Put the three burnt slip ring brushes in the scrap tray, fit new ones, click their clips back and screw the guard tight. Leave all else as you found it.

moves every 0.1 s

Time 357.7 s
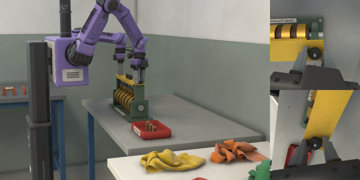C510 R505582767500600500559500580037e469477710 L477582858500600500481500598037e406521904

R500500500500433500500e525524469 L500500500500432500500e500488496
R500500500500433500500 L500499500500432500500
R500500500500433500500e523527474 L500499500500432500500
R500500500500433500500 L500499500500433500500
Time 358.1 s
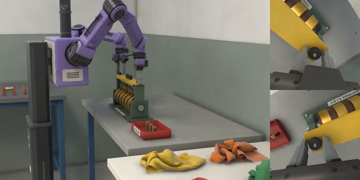C510 R505582767500600500491500600037e477486700 L477582858500600500421501561037e406517902

R500500500500433500500 L500500500500433501500e501484494
R500500500500433500500 L500500500500433501500
R500500500500433500500e516528483 L500500500500432501500
R500501500500433500500 L500500500500432500500
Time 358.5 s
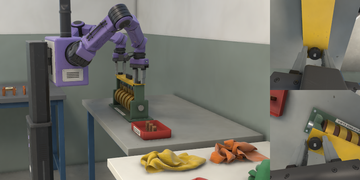C510 R505582767500600500415500553037e483495693 L477582858500600500404500473037e406510900

R500500500500433500500 L500500500500432500500e500482491
R500500500500432500500 L500499500500433500500
R500500500500432500500e511524490 L499500500500433500500e501480489
R500500500500433500500 L500500500500433500500
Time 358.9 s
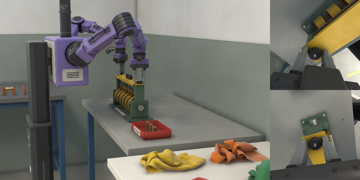C510 R505582767500600500401500483037e487504689 L477582858500600500446500416037e406503896

R500500500500433500500 L500500500500433500500e501478485
R500500500500433500500 L500499500500432500500
R499500500500433500500e507521494 L500499500500432500500e501476480
R499500500500433500500 L499500500500432500500
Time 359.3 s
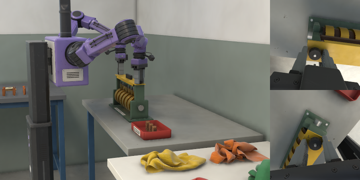C510 R505582767500600500445500416037e490511686 L477582858500600500525500403037e406495890

R500500500500432500500 L500500500500433500500e503476476
R500500500500432500500 L500500500500433500500
R500500500500433500500 L500499500500433500500e504476471
R500500500500433500500 L500500500500433500500
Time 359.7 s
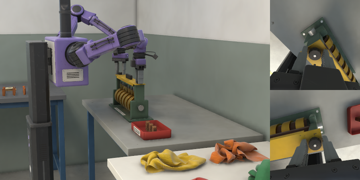C510 R505582767500600500534500406037e492517685 L477582858500600500593500462037e407486880

R500500500500433500500e504518497 L500500500500433500500e506478466
R500500500500432500500 L500500500500433500500
R500501500500433500500 L500499500500433500500e507481464
R500500500500437500500 L500499500500438500500
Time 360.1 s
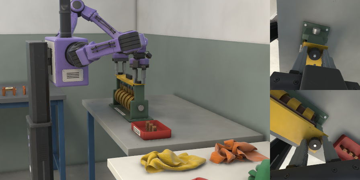C510 R505582767500600500592500462037e494523685 L477582858500600500591500542037e409478868

R500500500500445500500 L500500500500446500500
R499500500500464500500 L500500500500464499500
hold
L499500500500495500500
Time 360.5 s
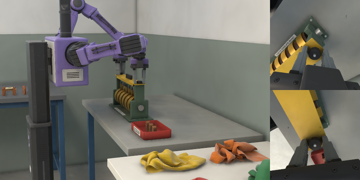C510 R505582767500600500599500511037e494525684 L477582858500600500558500581037e411475859

R500500500500499501480 L500500501500500500480
L500500501
hold
hold
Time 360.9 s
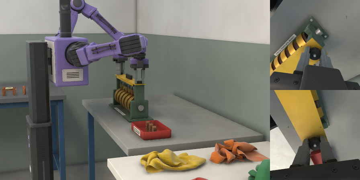C510 R505582767500600500599500512027e494525684 L477582858500600500558500581027e411475858

R500500500500503500500 L500500500500503500500
R500500500500518500500 L500500500500518500500
R500500500500536500500e499496500 L500500500500536500500
R500500500500553500500 L500500500500553500500
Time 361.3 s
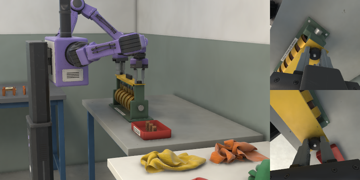C510 R505582767500600500600500494027e494524684 L477582858500600500572500569027e410475861

R500500500500562500500 L500500500500562500500
R500500500500566500500 L500500500500566500500e493518538
R500500500500567500500 L500500500500567500500
R500500500500567500500e496487501 L500500500500567500500e493524539
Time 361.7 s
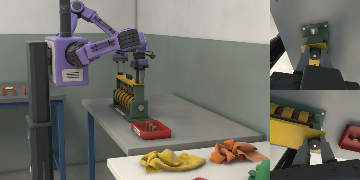C510 R505582767500600500559500419027e493519685 L477582858500600500599500488027e408481874

R500500500500568500500 L500500500500567500500
R500500500500568500500 L500500500500567500500e494527534
R500500500500568500500 L500500500500567500500
R500500500500567500500e495484503 L500500500500567500500e496528528
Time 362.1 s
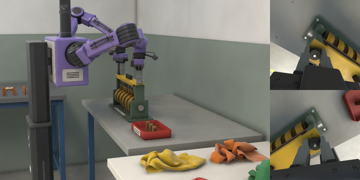C510 R505582767500600500480500402027e491514686 L477582858500600500559500419027e407490886

R500500500500567500500 L499500500500567500500
R500500500500568500500 L499500500500567500500e498527522
R500500500500568500500e493482506 L499500500500568500500
R500500500500568500500 L499500500500568500500
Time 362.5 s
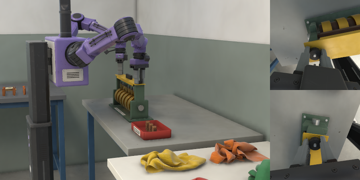C510 R505582767500600500414500448027e489508687 L477582858500600500480500402027e406499894

R500500500500567500500 L499500500500568500500
R500500500500567500500e491478509 L499500500500567500500e500522513
R500500500500568500500 L499500501500567500500
R500500500500568500500e489478511 L499500501500567500500
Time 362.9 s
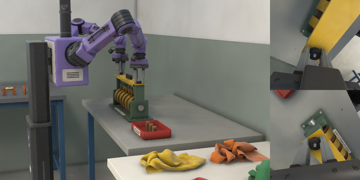C510 R505582767500600500404500528027e486500690 L477582858500600500415500448027e406507898

R500500500500568500500 L500500501500568500500
R500500500500567500500e485476515 L500500501500568500500e501519508
R500500500500567500500 L500500501500568500500
R500500500500567500500e482474520 L500500501500567500500
